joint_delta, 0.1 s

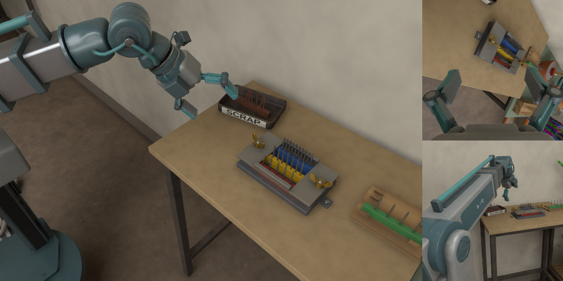R joints -54 104 51 48 0 -66 106, 448 553 179, 36 50 -79, 66 46 59, 96. Torso joints 530. Base. Camera 830 180 609, -52 48 -71, 70 71 -2

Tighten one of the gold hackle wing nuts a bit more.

done
